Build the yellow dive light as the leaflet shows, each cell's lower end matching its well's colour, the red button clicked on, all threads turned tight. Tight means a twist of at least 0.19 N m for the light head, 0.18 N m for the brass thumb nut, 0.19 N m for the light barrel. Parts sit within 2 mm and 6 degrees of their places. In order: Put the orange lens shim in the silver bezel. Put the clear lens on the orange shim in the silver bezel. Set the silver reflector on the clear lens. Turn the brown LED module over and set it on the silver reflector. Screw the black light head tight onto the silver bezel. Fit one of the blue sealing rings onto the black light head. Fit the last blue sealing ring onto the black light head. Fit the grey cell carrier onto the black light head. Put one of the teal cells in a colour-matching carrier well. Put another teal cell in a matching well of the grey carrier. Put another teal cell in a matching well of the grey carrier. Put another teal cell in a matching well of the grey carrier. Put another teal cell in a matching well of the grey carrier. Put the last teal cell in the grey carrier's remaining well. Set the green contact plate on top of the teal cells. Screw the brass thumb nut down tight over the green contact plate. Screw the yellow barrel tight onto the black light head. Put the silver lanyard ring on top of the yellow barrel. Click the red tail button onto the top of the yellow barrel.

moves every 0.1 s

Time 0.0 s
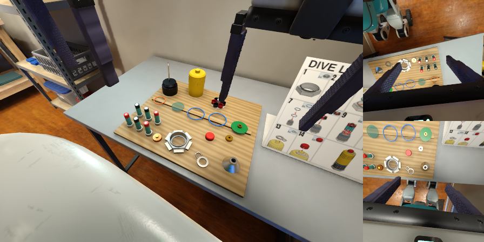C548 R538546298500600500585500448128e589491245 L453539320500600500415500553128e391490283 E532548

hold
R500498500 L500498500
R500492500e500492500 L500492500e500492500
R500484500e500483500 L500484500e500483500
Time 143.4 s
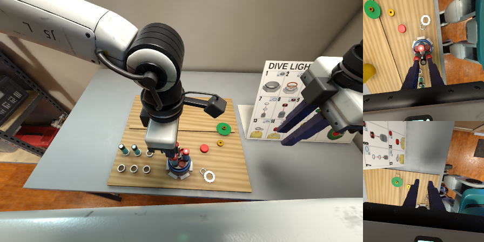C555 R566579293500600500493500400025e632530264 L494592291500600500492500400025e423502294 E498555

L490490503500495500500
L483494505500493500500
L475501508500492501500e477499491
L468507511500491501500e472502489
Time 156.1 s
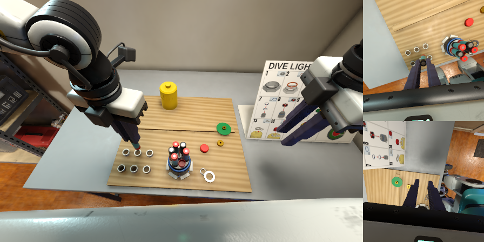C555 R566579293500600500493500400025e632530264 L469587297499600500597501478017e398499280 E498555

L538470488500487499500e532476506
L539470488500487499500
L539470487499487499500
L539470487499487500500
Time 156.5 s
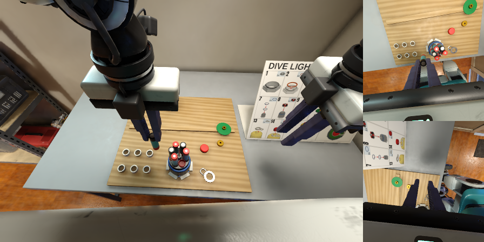C555 R566579293500600500493500400025e632530264 L487574291500600500600500498017e413489282 E498555

L538472488500487500500
L533481490500487499500
L527493492500487499500
L518508494500487499500
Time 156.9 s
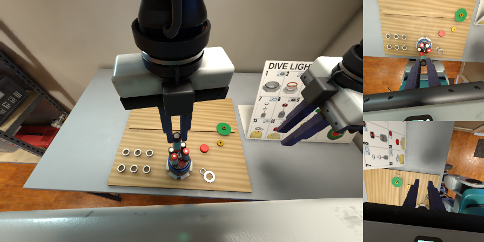C555 R566579293500600500493500400025e632530264 L500568287500600500598500519017e427482281 E498555

L511519497500489500500
L505522499500492500500
L502519499500494499500
L500511500
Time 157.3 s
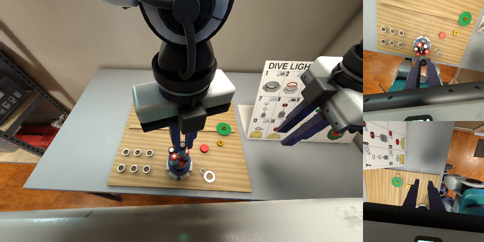C555 R566579293500600500493500400025e632530264 L502576286500600500595500530017e432482283 E498555

hold
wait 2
L500501500
L500504500
L499509500
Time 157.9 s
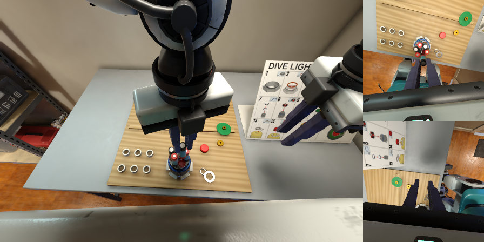C555 R566579293500600500493500400025e632530264 L502577286500600500595500530017e432483283 E498555

L499514500
L500520500
L500524500
L501524500
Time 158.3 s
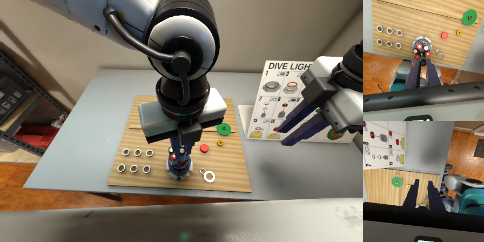C555 R566579293500600500493500400025e632530264 L502586286500600500595500530017e435485286 E498555

L500520500e510503503
L500514500e507501501
L500508500e504502502
hold
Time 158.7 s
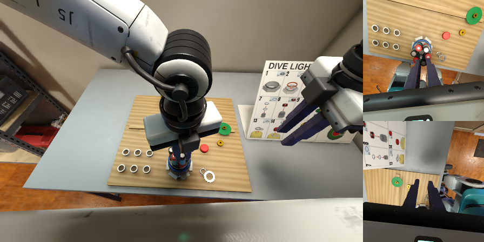C555 R566579293500600500493500400025e632530264 L502593286500600500595500530017e438487287 E498555

hold
hold
L500500500500500500510
L500500500500500500508
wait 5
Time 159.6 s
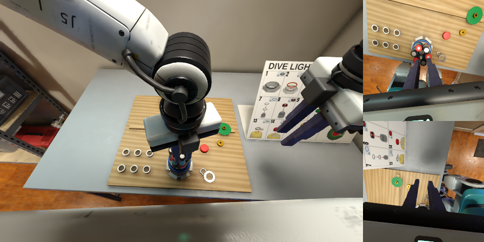C555 R566579293500600500493500400025e632530264 L502593286500600500595500530025e438487287 E498555

hold
hold
hold
R497506505500500500507 L499492500500498500500
R494512511 L498484500500496500500
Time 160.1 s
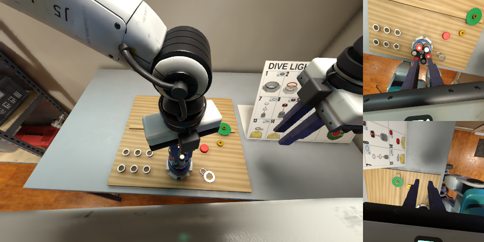C555 R565581295500600500493500400025e632530265 L502590286500600500595500532025e437486287 E498555

R491519517 L492480501500494500500
R488525522 L485479501500492500500
R486529526 L474482501500490500500
R485532529 L465487501500489501500
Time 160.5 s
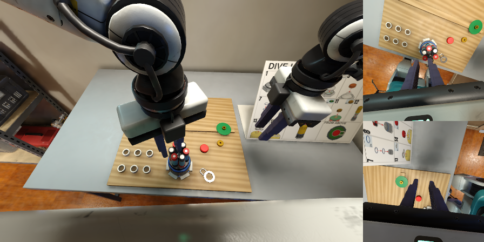C555 R560592305500600499493499400032e628534273 L493582286500600501590500544025e427482282 E498555

R484534530 L457493501499489501500
R484534531e483510522 L454497502499489500500
R484533531 L451498502500489500500
R484532531 L451498501500490501500
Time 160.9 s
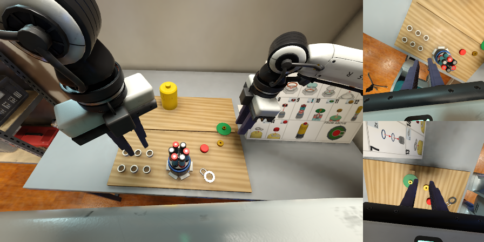C555 R553607319500600499493499400032e620539283 L472580287501600500581499559025e407483273 E498555

R485530528 L452498501500490501500
R487527525 L452499502500489501500
R490521519 L451499502500489501500e455528472
R494514513 L452498502500489501500e455540474
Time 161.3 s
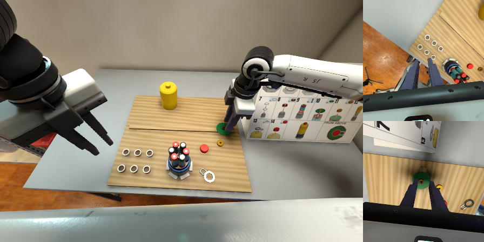C555 R547618328500600499493499400032e612544290 L451580288501600500570499571025e386492260 E498555

R497507507 L455498502500490501500e463541474
L460498502500491502500e472536476
L469499502500493502500e482526482
L478499502500495502500
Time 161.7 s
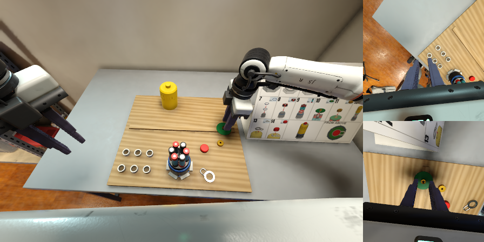C555 R547619329500600500493500400032e611545291 L436579288501600500561499580025e372509248 E498555

L488499501
R500500500
hold
hold
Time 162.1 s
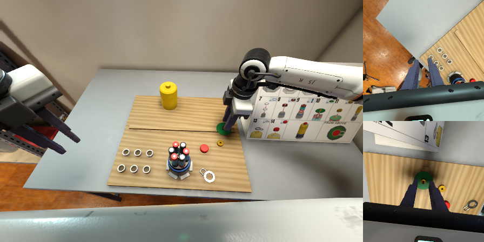C555 R547619329500600500493500400032e611545290 L433579288500600500560500580025e371510247 E498555

R499504500
R499509500
R499513500
R500513500
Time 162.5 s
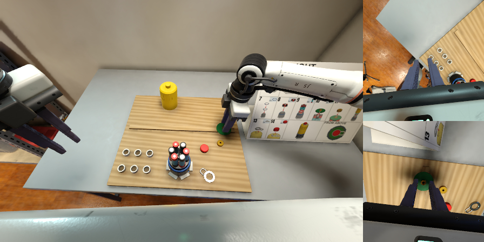C555 R546624329500600500493500400032e610547291 L434579288499600500560500580025e371510247 E498555

R500510500
R500507500
R500504500
hold
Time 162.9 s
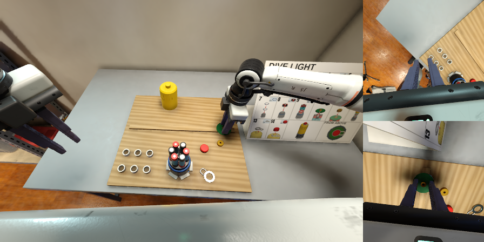C555 R547626329500600500493500400032e610548291 L434579288499600500560500580025e371510247 E498555

hold
R500499500500500500480
hold
hold
R500500500
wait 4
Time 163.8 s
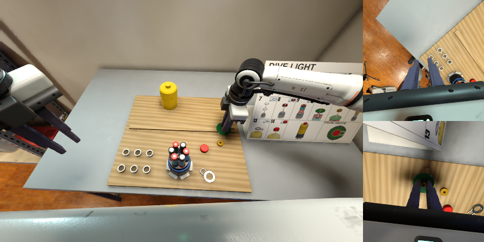C555 R547626329500600500493500400015e610548291 L434579288499600500560500580025e371510247 E498555

R498493499500499500500
R496485496500498500500
R490477492500498500500
R484472487500497500500
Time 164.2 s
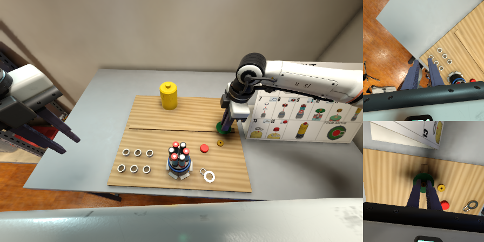C555 R544620327500600500495500400015e610546291 L434579288499600500560500580025e371510247 E498555

R477469482500496500500
R473470477499496500500
R471470476499496500500e483485513
R470470475499496500500
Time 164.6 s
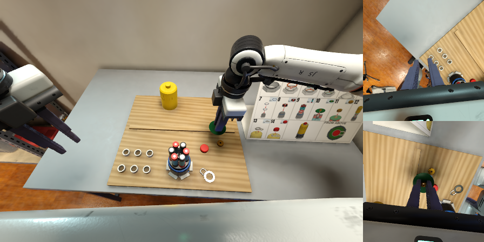C555 R535608320500600501501501400015e605540296 L434579288499600500560500580025e371510247 E498555

R470470474499496500500
R469470475500496500500
R469470475500496500500
R470470475499496501500
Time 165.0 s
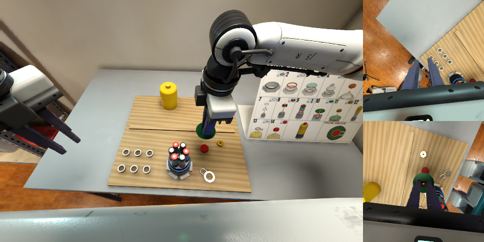C555 R519593307500600501508501400015e594534302 L434579288499600500560500580025e371510247 E498555

R470470475499496501500
R470471475499496500500
R471476477499496500500
R475484479500496500500
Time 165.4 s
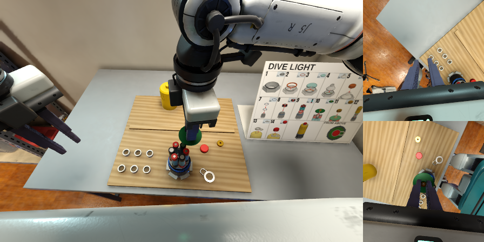C555 R506581296500600500514500401015e579527306 L434579288499600500560500580025e371510247 E498555

R481496484500497501500
R488508490500497501500
R494515495
R498516498500498500500
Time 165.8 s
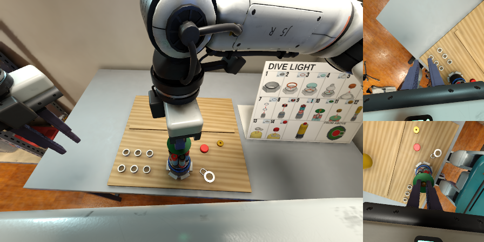C555 R500582291500600500518500402015e573527307 L434579288499600500560500580025e371510247 E498555

R499510500
hold
hold
hold
R501501500
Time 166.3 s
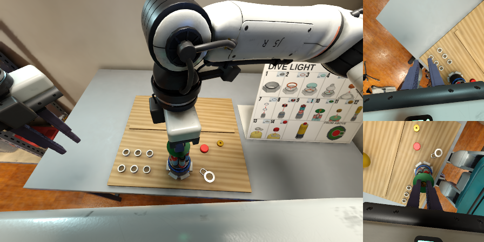C555 R500585291500600500520500402015e573528307 L434579288499600500560500580025e371510247 E498555

R501503500
R500505500
R500507500
R500507500
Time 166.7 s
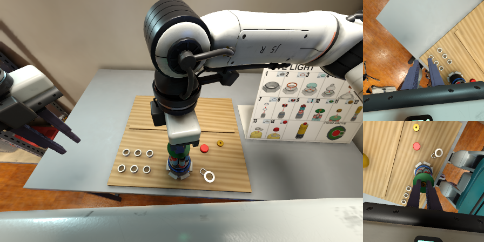C555 R500588291500600500520500402015e573529307 L434579288499600500560500580025e371510247 E498555

R500505500
hold
hold
hold
R500502500
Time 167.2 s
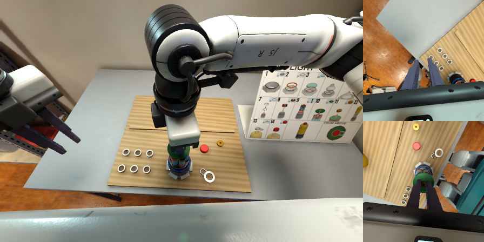C555 R500588291500600500520500402015e573530308 L434579288499600500560500580025e371510247 E498555

R500504500
R500506500
R500508500
R500507500
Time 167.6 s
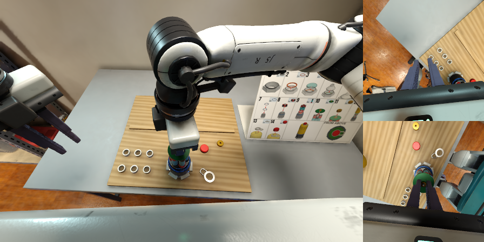C555 R500591291500600500520500402015e573532308 L434579288499600500560500580025e371510247 E498555

R500505500
hold
hold
R500500500500500500511
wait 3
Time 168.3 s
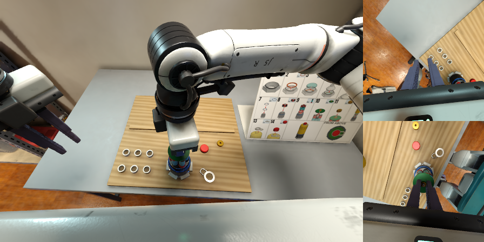C555 R500592291500600500519500402015e573532308 L434579288499600500560500580025e371510247 E498555

hold
hold
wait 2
R501493501500498500500
R502486501500495500516
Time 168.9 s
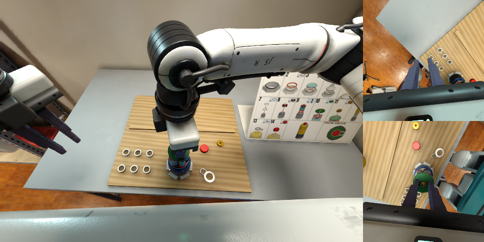C555 R500591291500600500521500402026e573532308 L434579288499600500560500580025e371510247 E498555

R506484503500492500500
R511487506500490500500
R520495511500488500500
R527504515500487500500
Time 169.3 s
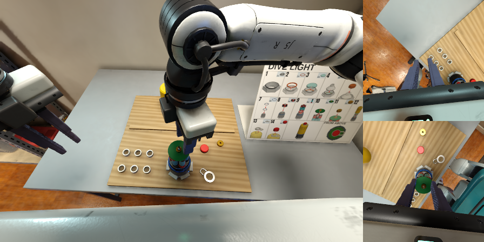C555 R506586294499600500535500406042e579530306 L434579288500600500560500580025e371510247 E498555

R532514517500487499500
R535521519500486499500
R537524520500486500500
R537524520500486500500
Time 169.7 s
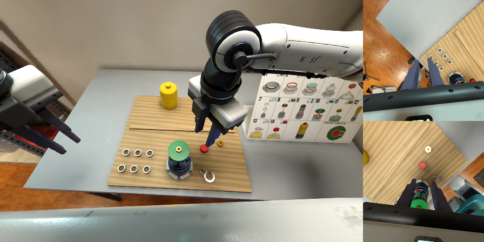C555 R521594302499600500554500416042e596536301 L434579288500600500560500580025e371510247 E498555

R537524520500486499500
R535524520500487499500
R531527517500487500500
R525531513501486500500
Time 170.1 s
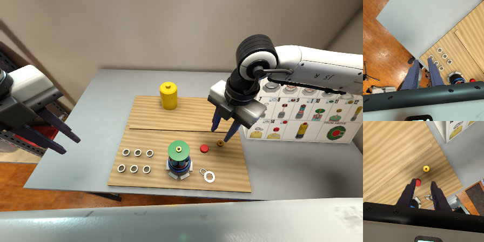C555 R536606310499600499571500429042e609542292 L434579288500600500560500580025e371510247 E498555

R516533509501487499500
R509532505500489499500
R504526502500492500500e501506498
R501519501501494500500
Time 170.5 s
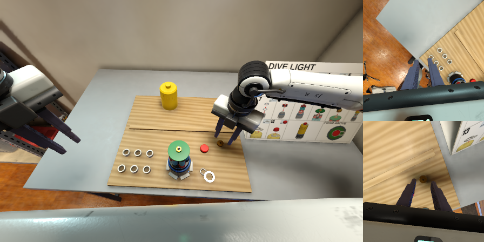C555 R541619313500600499582499442042e612546289 L434579288499600500560500580025e371510247 E498555

R500510500
hold
hold
hold
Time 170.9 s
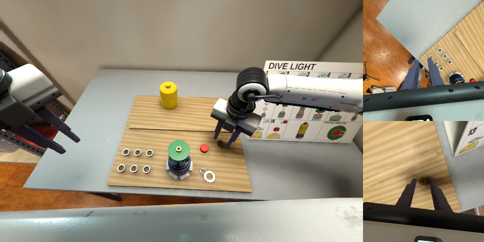C555 R541621313500600500583500445042e612547289 L434579288499600500560500580025e371510247 E498555

R499505500
R499510500
R499513500
R499513500
